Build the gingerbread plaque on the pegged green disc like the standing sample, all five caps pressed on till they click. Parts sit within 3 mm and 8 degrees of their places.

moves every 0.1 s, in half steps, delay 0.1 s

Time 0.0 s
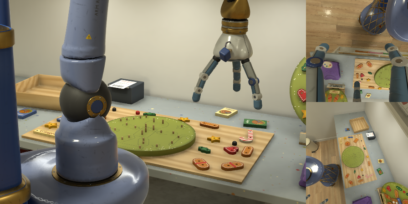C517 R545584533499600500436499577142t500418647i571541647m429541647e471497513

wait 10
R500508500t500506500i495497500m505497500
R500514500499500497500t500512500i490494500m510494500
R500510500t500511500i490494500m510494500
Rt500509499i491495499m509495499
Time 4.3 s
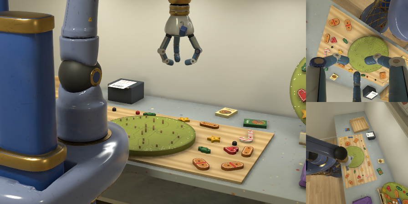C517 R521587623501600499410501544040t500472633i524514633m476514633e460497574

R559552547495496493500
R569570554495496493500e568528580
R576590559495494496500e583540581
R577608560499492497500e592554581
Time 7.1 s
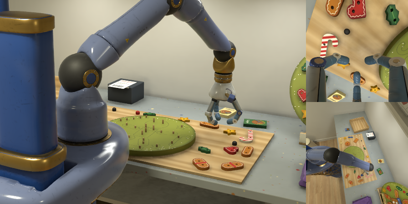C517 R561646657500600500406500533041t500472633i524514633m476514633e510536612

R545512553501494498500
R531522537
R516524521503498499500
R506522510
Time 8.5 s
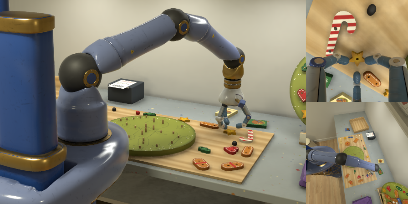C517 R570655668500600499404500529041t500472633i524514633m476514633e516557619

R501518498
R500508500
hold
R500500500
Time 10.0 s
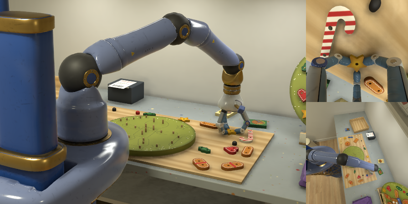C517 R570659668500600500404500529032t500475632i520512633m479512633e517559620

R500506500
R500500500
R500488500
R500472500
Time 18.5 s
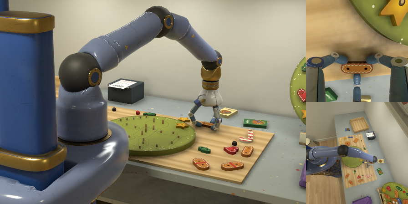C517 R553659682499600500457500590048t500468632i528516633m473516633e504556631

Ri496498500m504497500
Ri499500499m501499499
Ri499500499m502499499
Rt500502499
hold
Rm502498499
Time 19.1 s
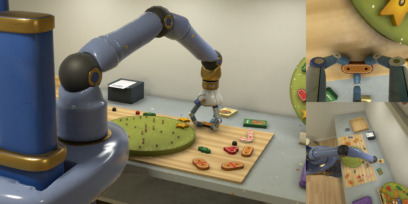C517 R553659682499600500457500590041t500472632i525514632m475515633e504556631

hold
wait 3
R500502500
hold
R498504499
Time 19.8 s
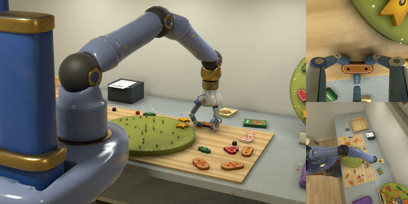C517 R553659682499600500457500590041t500472632i524514632m475515632e504556631

R498506499
R500500500
R501486498
R498466499
R496448498
R486444497
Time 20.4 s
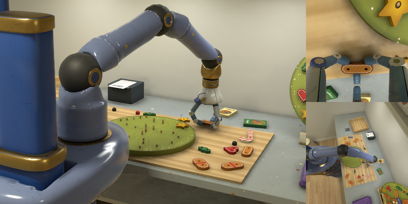C517 R553656681499600500457500590041t500473632i524514632m475515633e504554630

R468452493
R442466487500502500500
R416482481500504500500e446434496
R399492475499506502500
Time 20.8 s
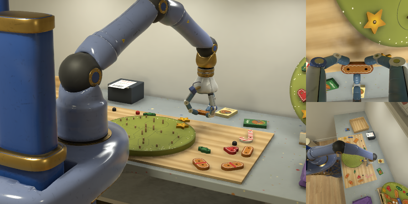C517 R546647680500600500457499590041t500473632i524514632m475515633e498542628

R391496473497506501500
R386498473
R383500474499504502500
R383500474499506502500
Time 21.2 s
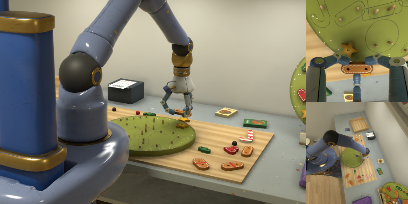C517 R523646675500600500461500592041t500473632i524514632m475515633e485529627

R385498475499506502500
R387498476499504502500
R390500475499504502500
R402504477499504502500
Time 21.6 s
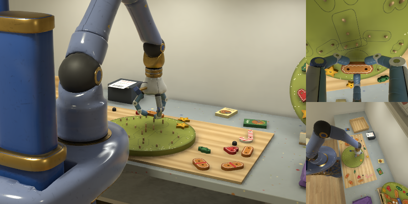C517 R499645670500600501464499593041t500473632i524514632m475515633e473521624

R422512482499504502500
R450518489
R474522494
R490516497
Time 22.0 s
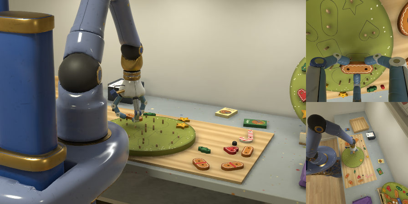C517 R482648665500600500467500594041t500473632i524514632m475515633e464518624

hold
hold
R500500500
hold
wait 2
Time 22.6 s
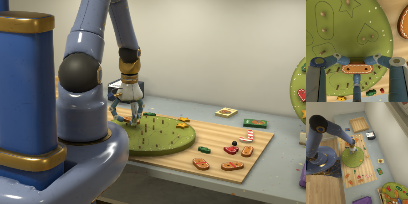C517 R481650665499600500467500594041t500473632i524514632m475515633e465519624

R501502498498502499500
R501504498
R499506497500502500500
R499508497500502500500
R499508497500502500500
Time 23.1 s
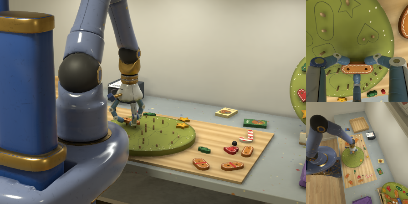C517 R481651665500600500468500595041t500473632i524514632m475515633e464519625

R500508500
R500508500
R500508500
R501508498
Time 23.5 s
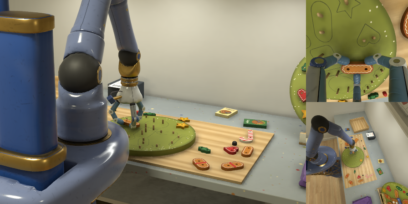C517 R481653665500600499469500595041t500473632i524514632m475515633e465521626

R501508498
R500506500
hold
hold
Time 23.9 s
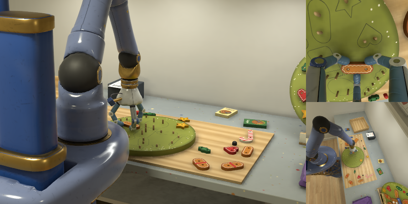C517 R481654665500600500469500595040t500473632i524514632m475514632e465521627

Rm502499499
Rt500501500m501500500
Rt500499500i501500500m499500500
Rt500498500i501501500m499500500
Rt500497500i502501500m498501500
Rt500497500i503502501m497501501
hold
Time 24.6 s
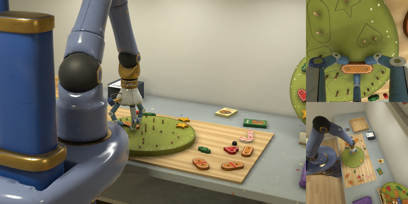C517 R481654665500600500469500595044t500470632i526514632m473515632e465521627

Ri501501500m498501502
Rm498502502
R500492500
R502482501m497502502
R502466505t500499501m499500500
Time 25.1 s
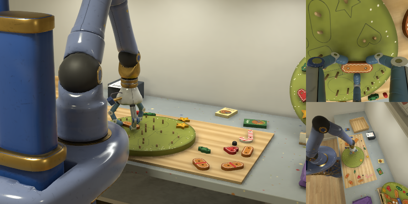C517 R481653665500600500469500595048t500469632i527515632m471517634e465521626

R502458510500502500500i501501501m501499499
R501472507
R500490504
hold
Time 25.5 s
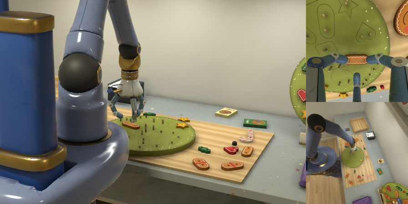C517 R481647666500600500470500595049t500468633i528516633m471516634e464518623

hold
R504496529500504500500t500502499i498499499m502499499e491512513
R508492562500508500500t500508499i493496499m507496499
R510494589500512500500t500511500i490494500m510494500
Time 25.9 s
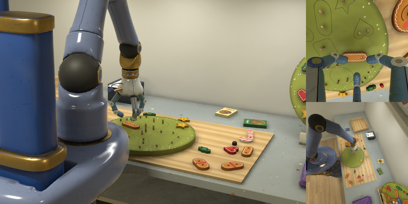C517 R482646670500600500471500596047t500469633i527516633m473516633e463519624

R513498606500514500500i491495500m509495500
R513500615500516500500t500505500i496498500m505497500
R512502617500516500500t500500499i498499499m502499498
R512502613503516499500t500504497i493496496m507496495
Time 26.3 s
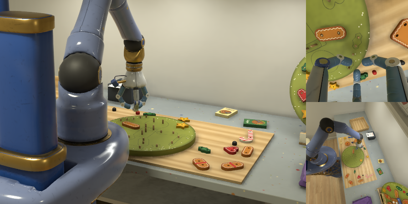C517 R484646693499600498482502598026t500479633i518511633m482510633e462529634

R513504605503514499500t500501500i499499500m501500500
R511512583503512499500t500502499i496497498m505497498
R508522557503508499500t500499501i502501502m498501502
R505526531t500500501
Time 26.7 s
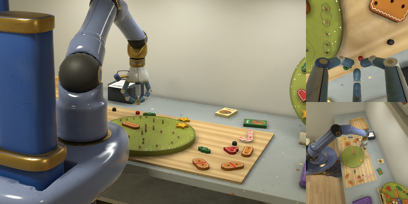C517 R487648712500600498491502600019t500481631i515508631m486508631e464546644

R503522512
R501512503502502501500t500500501
R500504500
R500500500502500501500
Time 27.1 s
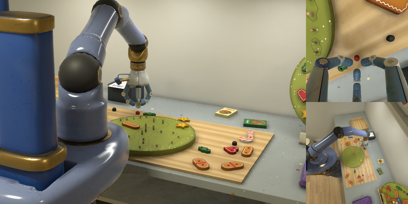C517 R487651715499600499493501600022t500481633i516509632m484509632e465552646

hold
hold
hold
R501510498
R503522499
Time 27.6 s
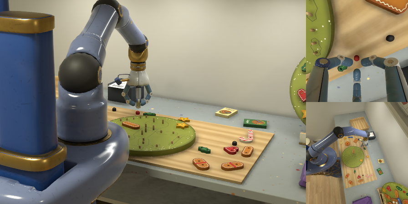C517 R487651715499600499492501600022t500481633i517509632m484509632e465552646

R503530499
R500530500
R500524500
R500518500
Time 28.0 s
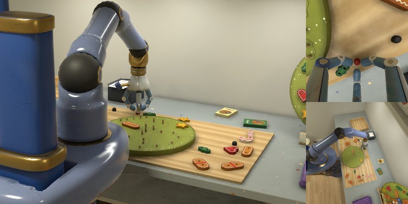C517 R487657715499600499492501600022t500481633i517509632m484509632e466555647

R500510500
hold
hold
hold
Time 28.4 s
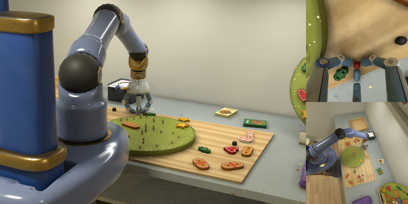C517 R487659715499600499492501600022t500481633i517509632m484509632e466557648

hold
Rt500505500i496498500m504498500
hold
Rt500505500i496498500
Rt500504500i496498500m504498500
Rt500499500i499500500m501500500
Rt500501499i497498498m503498498
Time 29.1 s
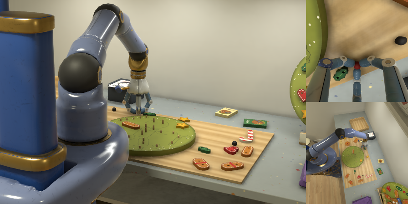C517 R487659715499600499492501600013t500486633i513508633m487508633e466557648

Rt500501498i497498497
hold
hold
Ri498499499
R500494500
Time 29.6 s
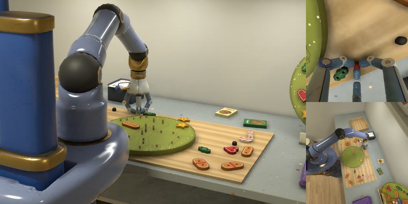C517 R487659715499600499492501600013t500486632i512507632m487507632e466557648

R500486500
R501474498
R501458498
R500450491500506500500
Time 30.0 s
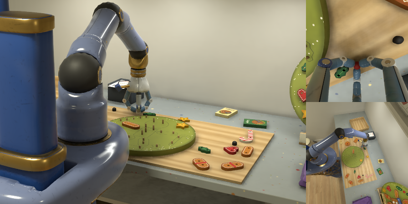C517 R487657715499600500492500600013t500486632i512507632m487507632e466555647

R498450477500516500500
R496462454500532500500e476440477
R494476430498548499500
R490488415498558499500
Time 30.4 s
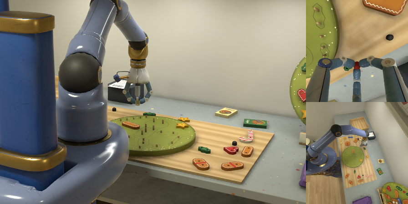C517 R487647710499600500504500600013t500486632i512507632m487507632e463544643

R490496406499564502500
R491504413499558502500
R493514432497546501500
R496520458498530499500
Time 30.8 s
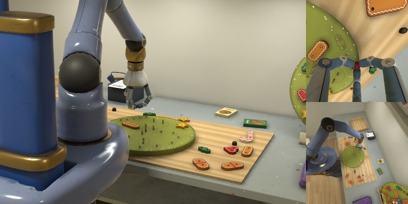C517 R485646691499600501546500589013t500486632i512507632m487507632e457531636

R497520479498516499500
R500514491
hold
hold
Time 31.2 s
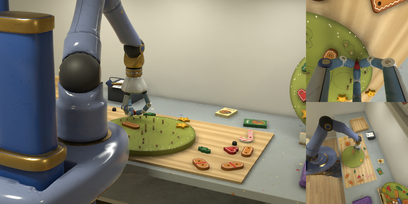C517 R484650685499600500559501581013t500486632i512507632m487507632e456530635

hold
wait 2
R498502499
R498504499
R500506500
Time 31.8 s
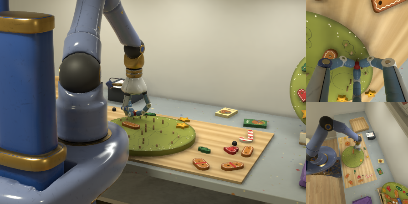C517 R484651685499600500558501581013t500486632i512507632m487507632e456530635

R500506500
R500506500
R498506499
R500508500
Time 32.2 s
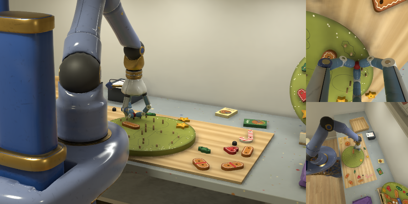C517 R484652685499600500558501581013t500486632i512507632m487507632e456531636

R500508500
R500508500
R500506500
R500506500
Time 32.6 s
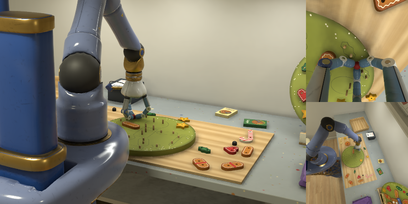C517 R484654685499600499558501581013t500486632i512507632m487507632e456532637

hold
hold
hold
Rt500504498i494496496m507496495
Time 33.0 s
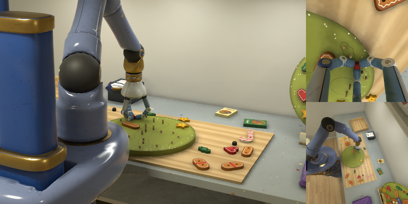C517 R484654686499600500558501581013t500486632i512507632m487507632e457533637

Rt500508495i489493491m512493490
R501502498t500512492i484491487m516491486
R501506498t500511493i485492488m515491487
R500510500
